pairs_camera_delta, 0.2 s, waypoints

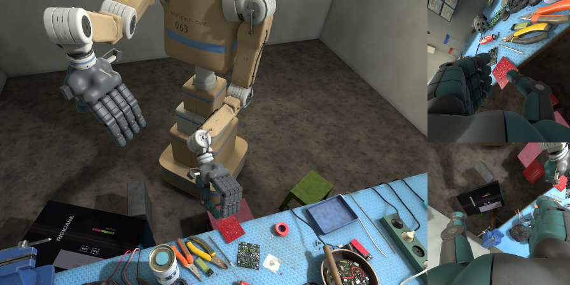R -314 -74 749, -3 65 76, 87 38 -29, 156, tips 0 -96 181, 43 93 184, 14 93 184, -14 93 184, -43 93 184. L 32 240 924, 33 92 -20, -74 39 55, 34, tips 0 32 180, 43 -28 183, 14 -28 183, -14 -28 183, -43 -28 183. Camera 914, 3 -65 -76

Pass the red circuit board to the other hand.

R: position x=+0 y=+0 z=+0 rotation rx=-0.1 ry=+0.0 rz=+0.0 | L: position x=-5 y=-6 z=+31 rotation rx=-3.4 ry=+16.2 rz=-6.7 grip=+1 thumb thumb_x=+0 thumb_y=+0 thumb_z=+0 index index_x=+0 index_y=+0 index_z=+0 middle middle_x=+0 middle_y=+0 middle_z=+0 ring ring_x=+0 ring_y=+0 ring_z=+0 little little_x=+0 little_y=+0 little_z=+1
